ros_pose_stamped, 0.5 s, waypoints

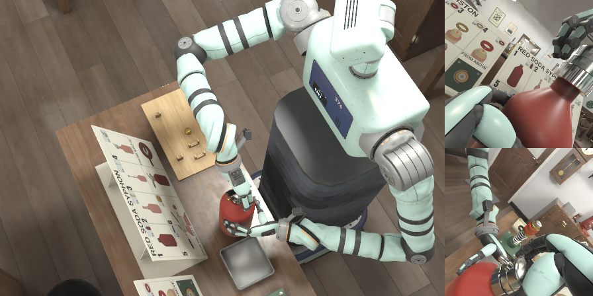R 374 80 257, 0 0 -100, 0 100 0, 62, tips 12 2 104, 18 77 105, 4 77 105. L 376 93 147, 26 -96 -9, -97 -26 0, 81, tips 13 14 101, 18 -91 103, 4 -91 105. Base. Camera 661 491 1677, -19 -35 -91, -90 44 2
right_pose: {position: {x: 0.3744, y: 0.0795, z: 0.2568}, orientation: {x: -0.002, y: 1.000, z: -0.002, w: 0.000}}
right_gripper: {position: 0.0618}
right_thumb: {thumb_x: 0.0124, thumb_y: 0.0021, thumb_z: 0.1042}
right_index: {index_x: 0.0179, index_y: 0.0765, index_z: 0.1051}
right_middle: {middle_x: 0.0038, middle_y: 0.0766, middle_z: 0.1050}
left_pose: {position: {x: 0.3763, y: 0.0928, z: 0.1472}, orientation: {x: 0.586, y: -0.448, z: 0.536, w: 0.410}}
left_gripper: {position: 0.0806}
left_thumb: {thumb_x: 0.0130, thumb_y: 0.0136, thumb_z: 0.1014}
left_index: {index_x: 0.0180, index_y: -0.0910, index_z: 0.1035}
left_middle: {middle_x: 0.0035, middle_y: -0.0905, middle_z: 0.1049}
base: {forward: 0.0000, left: 0.0000, turn_left: 0.000}

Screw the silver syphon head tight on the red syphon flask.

right_pose: {position: {x: 0.3762, y: 0.0794, z: 0.3283}, orientation: {x: -0.272, y: 0.962, z: -0.008, w: 0.002}}
right_gripper: {position: 0.0620}
right_thumb: {thumb_x: 0.0124, thumb_y: 0.0023, thumb_z: 0.1042}
right_index: {index_x: 0.0180, index_y: 0.0764, index_z: 0.1051}
right_middle: {middle_x: 0.0038, middle_y: 0.0768, middle_z: 0.1051}
left_pose: {position: {x: 0.3763, y: 0.0925, z: 0.1472}, orientation: {x: 0.587, y: -0.448, z: 0.536, w: 0.410}}
left_gripper: {position: 0.0768}
left_thumb: {thumb_x: 0.0130, thumb_y: 0.0088, thumb_z: 0.1025}
left_index: {index_x: 0.0176, index_y: -0.0847, index_z: 0.1062}
left_middle: {middle_x: 0.0034, middle_y: -0.0869, middle_z: 0.1055}
